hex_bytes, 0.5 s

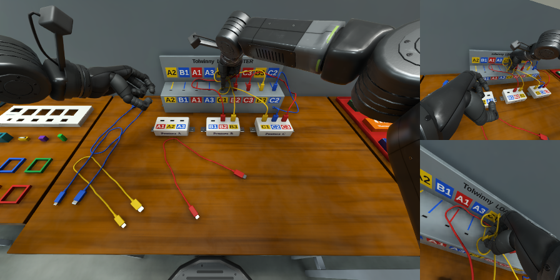R 50 307 538, -4 100 7, 13 -7 99, 0, tips 14 37 124, 16 55 125, 6 45 63, -10 43 56, -22 41 51. L -140 232 331, 71 70 4, 6 0 -100, 15, tips 17 -26 107, 17 -69 107, 6 -44 74, -10 -40 66, -21 -39 59. Base. Head 0 36. Camera 423, 0 76 64, 100 0 0

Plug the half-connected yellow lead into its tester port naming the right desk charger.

7EF7E67FD800800800FFF800800800800800800800800800800800800800800800800800800800800800D66800800800800800800800800800800800800800800800800800800800800
